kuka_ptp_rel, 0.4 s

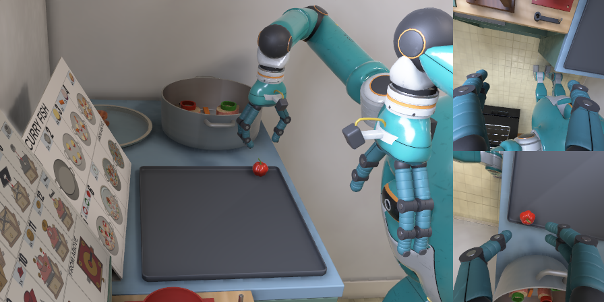R joints 94 108 -47 136 114 -93 47, 343 -312 101, 0 -2 -100, 99 16 0, 55, tips 0 -36 146, 12 35 147, -12 36 147. L joints 155 89 -86 113 -51 107 -28, 376 244 264, 0 0 -100, 0 -100 0, 126, tips 0 75 145, 12 -74 147, -12 -74 147. Torso joints 374. Base. Camera 776 783 651, -27 -85 -45, -96 26 8

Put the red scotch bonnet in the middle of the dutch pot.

R: PTP_REL {A1 -2.50, A2 -1.38, A3 -1.40, A4 2.61, A5 -3.49, A6 3.18, A7 2.63}
R: GRIP(55.3)
L: PTP_REL {A1 -0.03, A2 0.05, A3 -0.01, A4 -0.01, A5 -0.03, A6 0.00, A7 -0.07}
